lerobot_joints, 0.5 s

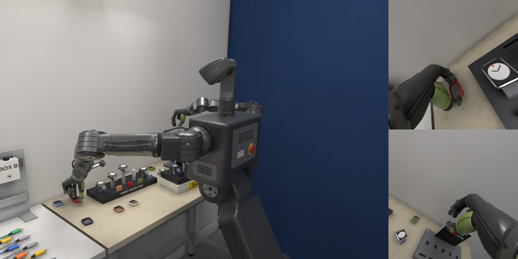R joints 96 74 -87 119 -131 58 -123, 539 -310 286, 37 0 -93, 93 0 37, 16, tips 15 31 125, 24 62 125, 6 62 125, -10 40 66, -22 39 59. L joints 90 40 -124 73 66 -29 55, 628 286 22, 0 0 -100, -100 2 0, 40, tips 15 -17 124, 24 -73 125, 6 -73 125, -10 -41 57, -22 -41 52. Torso joints 474. Base. Camera -532 947 657, 58 -78 -23, -80 -60 3
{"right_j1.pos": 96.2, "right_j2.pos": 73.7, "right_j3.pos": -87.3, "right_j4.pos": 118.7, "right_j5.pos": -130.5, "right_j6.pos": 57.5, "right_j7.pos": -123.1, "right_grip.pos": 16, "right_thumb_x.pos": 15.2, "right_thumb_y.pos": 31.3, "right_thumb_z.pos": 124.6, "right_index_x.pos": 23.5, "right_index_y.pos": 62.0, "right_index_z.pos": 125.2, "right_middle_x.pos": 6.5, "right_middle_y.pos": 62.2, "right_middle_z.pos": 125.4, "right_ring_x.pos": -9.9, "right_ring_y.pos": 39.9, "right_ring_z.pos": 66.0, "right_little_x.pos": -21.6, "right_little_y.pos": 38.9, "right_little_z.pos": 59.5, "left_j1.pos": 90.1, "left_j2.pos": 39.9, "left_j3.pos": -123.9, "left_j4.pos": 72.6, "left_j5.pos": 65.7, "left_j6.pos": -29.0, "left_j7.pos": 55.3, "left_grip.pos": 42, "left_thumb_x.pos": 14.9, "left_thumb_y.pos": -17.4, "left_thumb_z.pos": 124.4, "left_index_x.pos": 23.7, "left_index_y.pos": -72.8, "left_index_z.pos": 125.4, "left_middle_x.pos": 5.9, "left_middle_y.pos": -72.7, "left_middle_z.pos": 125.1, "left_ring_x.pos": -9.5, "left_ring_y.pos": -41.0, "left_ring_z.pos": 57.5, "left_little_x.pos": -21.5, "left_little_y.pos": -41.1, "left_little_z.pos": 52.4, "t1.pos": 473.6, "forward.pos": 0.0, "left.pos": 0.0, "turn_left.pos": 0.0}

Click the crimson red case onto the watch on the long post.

{"right_j1.pos": 96.1, "right_j2.pos": 73.7, "right_j3.pos": -87.3, "right_j4.pos": 118.7, "right_j5.pos": -130.6, "right_j6.pos": 57.4, "right_j7.pos": -123.1, "right_grip.pos": 17, "right_thumb_x.pos": 15.3, "right_thumb_y.pos": 31.2, "right_thumb_z.pos": 124.6, "right_index_x.pos": 23.5, "right_index_y.pos": 61.5, "right_index_z.pos": 125.1, "right_middle_x.pos": 6.5, "right_middle_y.pos": 62.3, "right_middle_z.pos": 125.5, "right_ring_x.pos": -9.9, "right_ring_y.pos": 39.9, "right_ring_z.pos": 65.9, "right_little_x.pos": -21.4, "right_little_y.pos": 38.8, "right_little_z.pos": 59.5, "left_j1.pos": 97.9, "left_j2.pos": 41.2, "left_j3.pos": -122.8, "left_j4.pos": 80.9, "left_j5.pos": 67.3, "left_j6.pos": -36.6, "left_j7.pos": 56.2, "left_grip.pos": 26, "left_thumb_x.pos": 15.8, "left_thumb_y.pos": -32.7, "left_thumb_z.pos": 121.7, "left_index_x.pos": 22.8, "left_index_y.pos": -64.2, "left_index_z.pos": 123.7, "left_middle_x.pos": 5.6, "left_middle_y.pos": -65.2, "left_middle_z.pos": 123.2, "left_ring_x.pos": -10.1, "left_ring_y.pos": -43.5, "left_ring_z.pos": 55.4, "left_little_x.pos": -21.4, "left_little_y.pos": -41.5, "left_little_z.pos": 51.5, "t1.pos": 474.3, "forward.pos": 0.1, "left.pos": -0.1, "turn_left.pos": 0.0}
